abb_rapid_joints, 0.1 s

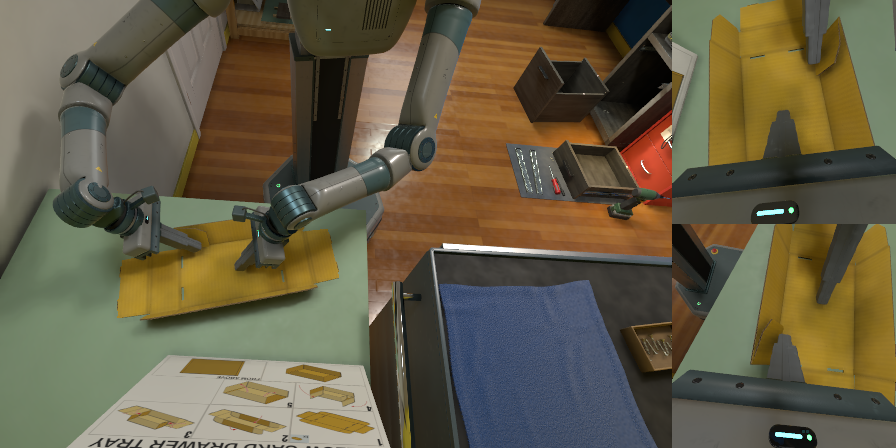R joints 6 58 -7 97 -92 89 -81, 464 -445 809, 0 50 -87, 100 1 0, 0. L joints 46 -16 -64 67 -134 72 -23, 528 -340 799, 2 -51 -86, -100 -1 -2, 0. Torso joints 740. Base. Camera 872 -250 1583, -47 18 -87, 21 97 9
T_ROB_R: MoveAbsJ [5.9,57.9,-6.7,96.9,-92.2,88.9,-80.6], vmax, fine, tool0;
T_ROB_R: g_MoveTo 0.0;
T_ROB_L: MoveAbsJ [46.1,-15.7,-64.1,67.3,-133.9,71.8,-23.2], vmax, fine, tool0;
T_ROB_L: g_MoveTo 0.0;
Set_torso [740.0];
Set_base [0.0,0.0,0.0];

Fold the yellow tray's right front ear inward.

T_ROB_R: MoveAbsJ [14.0,57.0,-9.3,89.6,-92.0,93.1,-83.6], vmax, fine, tool0;
T_ROB_L: MoveAbsJ [45.9,-16.0,-64.4,65.8,-134.0,71.1,-23.9], vmax, fine, tool0;
Set_torso [739.1];
Set_base [0.1,0.2,0.0];
